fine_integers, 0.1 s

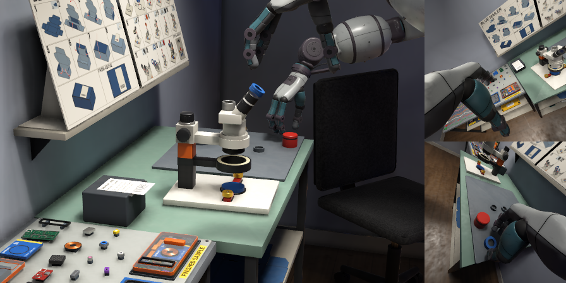R 669 -439 49, 0 0 -100, 62 79 0, 50, tips 21 23 153, 33 93 155, 9 94 155. L 567 445 426, 0 0 -100, -100 0 0, 119, tips 22 14 152, 30 -130 154, 6 -130 154. Base. Camera 436 1715 662, 21 -93 -30, -98 -22 1
66895,-43926,4872,10227,29694,44,5015,2093,2272,15308,3335,9285,15491,877,9370,15494,56666,44483,42627,22198,-22228,50,11900,2155,1360,15192,2990,-12962,15359,581,-13014,15448,0,0,0

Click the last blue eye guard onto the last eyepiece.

66913,-43965,3031,10208,29699,52,4975,2094,2248,15310,3335,9265,15488,881,9349,15469,56692,44459,42618,22198,-22227,44,11900,2155,1359,15193,2990,-12960,15360,581,-13012,15448,0,2,1
